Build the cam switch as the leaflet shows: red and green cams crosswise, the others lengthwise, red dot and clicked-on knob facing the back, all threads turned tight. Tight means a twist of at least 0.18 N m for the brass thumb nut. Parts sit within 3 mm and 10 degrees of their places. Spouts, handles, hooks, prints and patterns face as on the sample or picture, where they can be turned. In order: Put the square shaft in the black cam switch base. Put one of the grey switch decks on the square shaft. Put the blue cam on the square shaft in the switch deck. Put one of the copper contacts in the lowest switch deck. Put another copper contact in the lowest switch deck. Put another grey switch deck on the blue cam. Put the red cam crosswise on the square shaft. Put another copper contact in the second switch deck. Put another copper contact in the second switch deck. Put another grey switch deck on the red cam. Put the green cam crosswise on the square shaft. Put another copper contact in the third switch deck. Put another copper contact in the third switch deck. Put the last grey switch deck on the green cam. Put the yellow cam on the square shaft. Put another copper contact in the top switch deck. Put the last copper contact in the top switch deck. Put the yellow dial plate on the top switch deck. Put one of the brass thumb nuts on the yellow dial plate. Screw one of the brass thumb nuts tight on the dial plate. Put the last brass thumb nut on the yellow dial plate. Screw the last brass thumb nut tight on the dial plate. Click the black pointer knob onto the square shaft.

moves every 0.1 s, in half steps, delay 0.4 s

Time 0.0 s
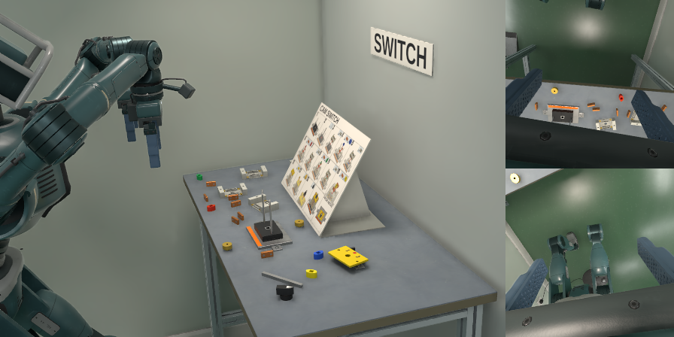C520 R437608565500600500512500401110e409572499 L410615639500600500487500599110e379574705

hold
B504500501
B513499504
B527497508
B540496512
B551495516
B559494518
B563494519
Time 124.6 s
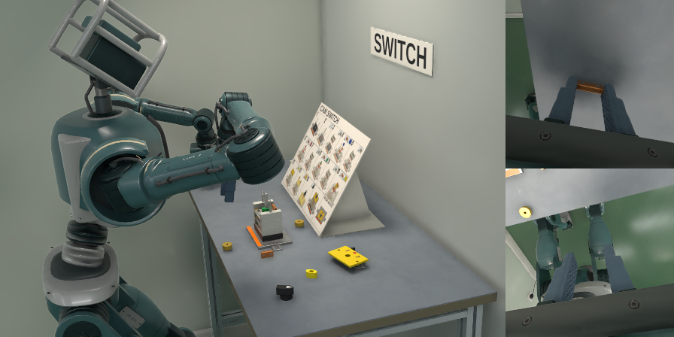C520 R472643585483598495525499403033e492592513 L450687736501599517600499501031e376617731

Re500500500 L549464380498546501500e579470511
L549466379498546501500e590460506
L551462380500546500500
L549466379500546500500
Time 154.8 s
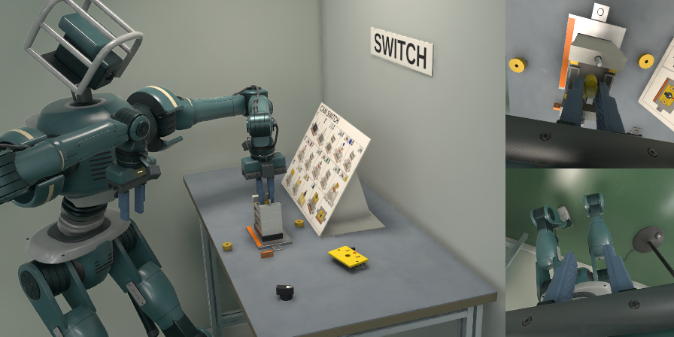C520 R419643568486599509442499419033e378593507 L494669638502600500597499526016e490619713

hold
hold
L500498500
L500486500
L500470500e502482499
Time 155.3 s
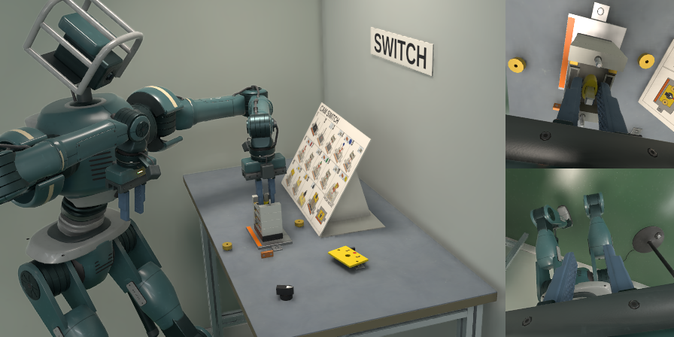C520 R419643568486598509442499419033e378593507 L494670638502600500597499526023e490619713

L500448494e505476496
L500436485500500500523e511482482
L497446463
L496472440501502502500
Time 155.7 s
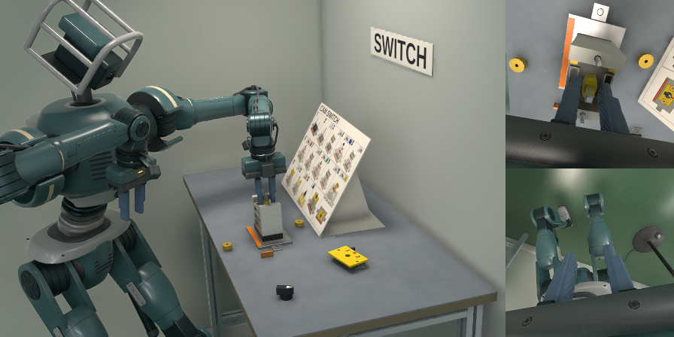C520 R419643568486598509442499419033e378593507 L494668638502600500597499526023e490619713

L496504420
L495534409
L495570416500502500500
L497594428
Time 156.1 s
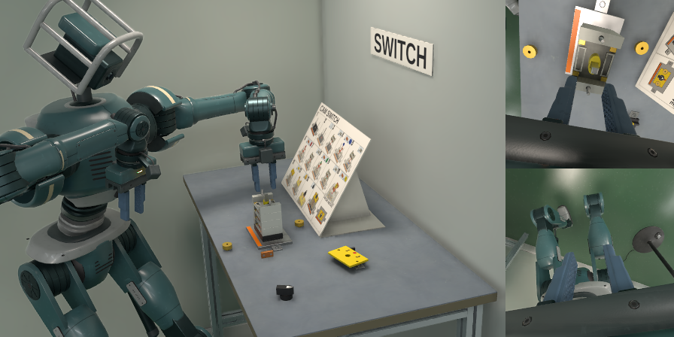C520 R419643569486599509442499419033e378593507 L494657633502600500597498526037e492615709

L498602446498502501500e506538452
L498596461
L499572477
L500548492
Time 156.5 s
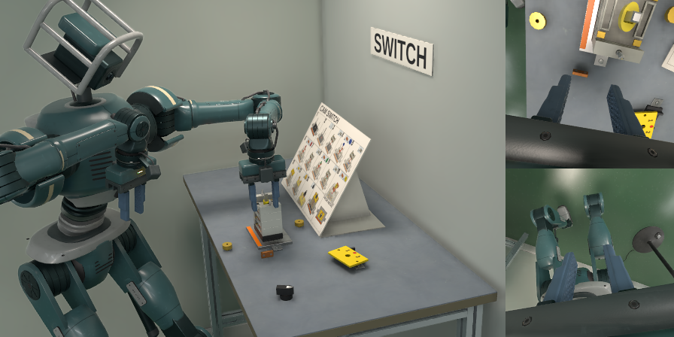C520 R419643568486599509442499418033e378593507 L493666615501600501597499524046e499619691

L500522500
L500508500500500500500
hold
hold
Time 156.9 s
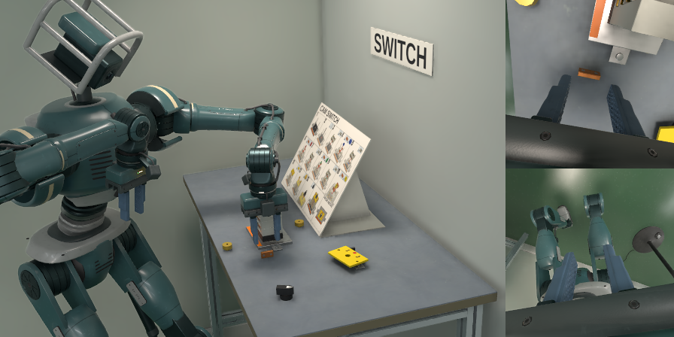C520 R419643568486599509442499418033e378592507 L493683608501600500597499524046e500626683

L501508502
L499518502
L499528502
L501530502
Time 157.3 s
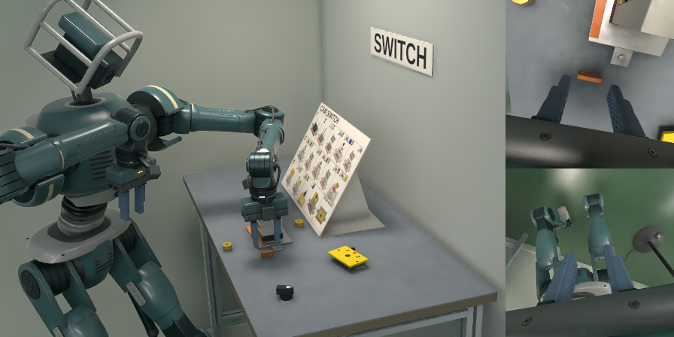C520 R419643568486598509442499419033e378592507 L493685608501600500597499524046e499627683

L500522500
L500512500
L500506500
hold
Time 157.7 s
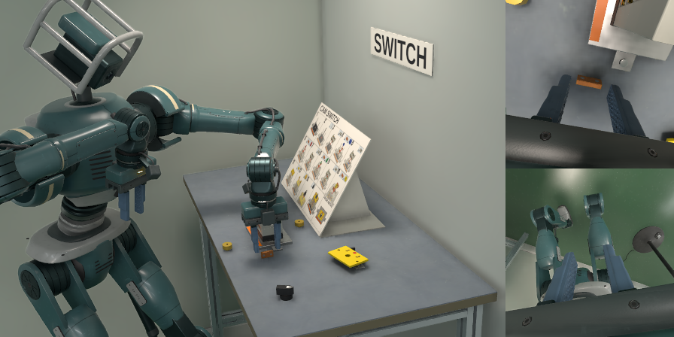C520 R419643568486598509442499419033e378592507 L493689608501600500597499524046e499629683

hold
hold
L500498500500500500460
L500498500500500500460
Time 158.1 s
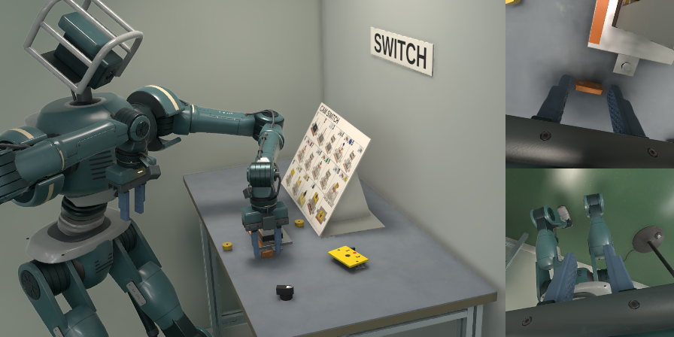C520 R419643568486599509442499419033e378592507 L493692608501600500597499524046e499630683

L500500500500500500460
L500500500500500500464
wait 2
L500494500
L500484500
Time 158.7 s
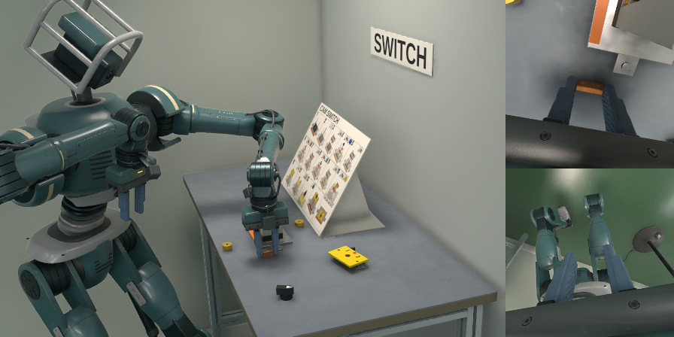C520 R419643568486598509442499419033e378592507 L493692608501600500597499524031e499630683

L498462501500502500500
L497436503500504500500
L492422509500514500500
L486422517500530500500
L480426523501546502500e501462518
